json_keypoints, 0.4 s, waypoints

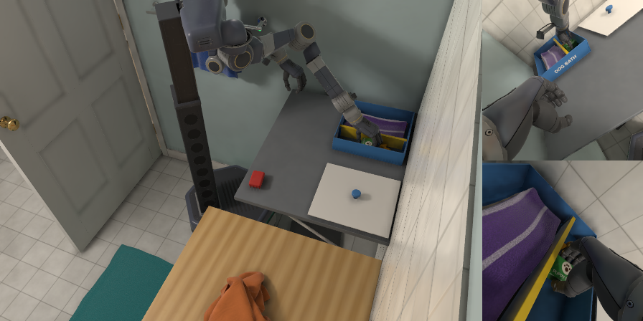R 579 -374 30, 1 -7 -100, 84 -55 5, 41, tips 15 18 125, 21 74 125, 4 74 125, -12 74 121, -27 72 109. L 366 -38 123, 0 -10 -100, -73 68 -7, 26, tips 15 -26 124, 21 -68 125, 4 -68 125, -13 -68 122, -27 -70 109. Base. Camera -143 -1449 1275, 11 67 -73, 97 -24 -7
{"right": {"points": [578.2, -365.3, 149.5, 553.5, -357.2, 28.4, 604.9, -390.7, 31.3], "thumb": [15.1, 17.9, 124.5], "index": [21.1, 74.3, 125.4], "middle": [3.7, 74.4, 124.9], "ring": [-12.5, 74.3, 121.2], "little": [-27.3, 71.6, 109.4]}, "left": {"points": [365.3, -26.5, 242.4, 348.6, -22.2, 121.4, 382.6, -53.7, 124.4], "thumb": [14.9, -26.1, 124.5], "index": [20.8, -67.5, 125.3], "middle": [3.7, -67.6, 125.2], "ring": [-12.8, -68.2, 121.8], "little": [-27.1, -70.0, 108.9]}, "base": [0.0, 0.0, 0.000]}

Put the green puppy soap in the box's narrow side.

{"right": {"points": [577.2, -364.8, 146.2, 559.6, -361.0, 25.2, 598.7, -386.8, 27.8], "thumb": [14.8, 19.4, 124.5], "index": [21.1, 73.8, 125.4], "middle": [3.7, 74.5, 124.9], "ring": [-12.5, 74.5, 121.2], "little": [-27.4, 71.4, 109.4]}, "left": {"points": [364.2, -26.6, 242.5, 348.5, -22.3, 121.4, 382.2, -53.4, 124.6], "thumb": [15.5, -26.4, 124.1], "index": [20.5, -67.5, 126.0], "middle": [3.7, -67.7, 125.2], "ring": [-12.8, -68.3, 121.8]}, "base": [-0.1, -0.9, 0.000]}
